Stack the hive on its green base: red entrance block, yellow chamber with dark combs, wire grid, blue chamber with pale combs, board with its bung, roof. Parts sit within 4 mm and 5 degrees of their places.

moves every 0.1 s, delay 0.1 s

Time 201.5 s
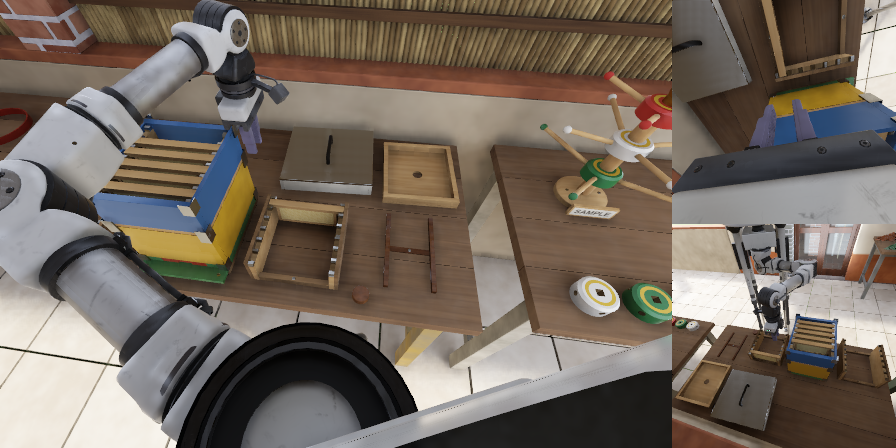C555 R457616377500600500487500401024e418566296 E485554

R534547497
R534547497
R531546497
R526545498
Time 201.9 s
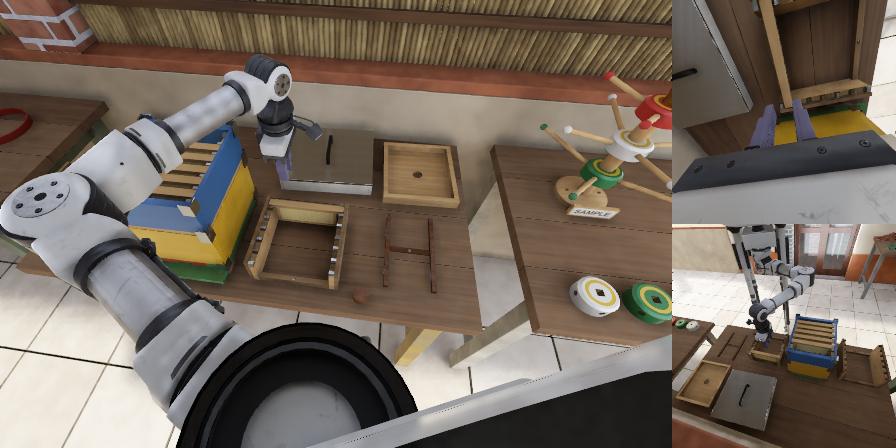C555 R471635376500600500487500401024e421575301 E485554

R519538499
R510527499
R503514500
R500505500
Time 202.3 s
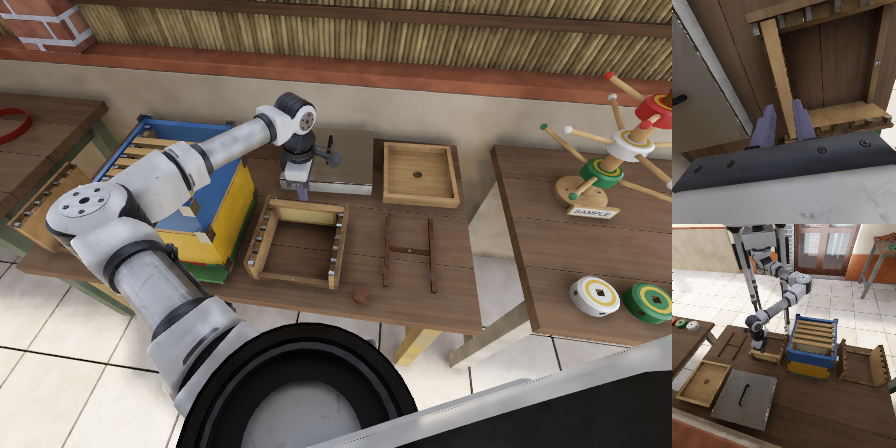C555 R478650375500600500487500401024e423581303 E485554

R499501500
hold
hold
hold
R500506500
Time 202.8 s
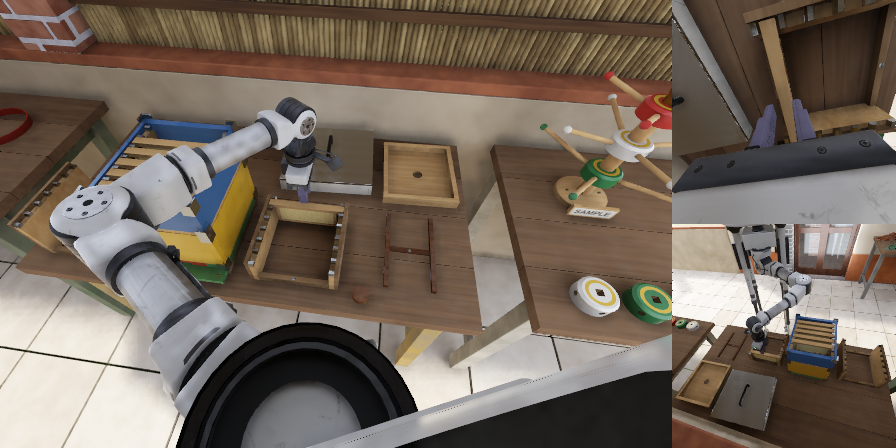C555 R478650375500600500487500401024e423581303 E485554

R500513500
R500519499500501500500
R500522500e501515499
R500523500
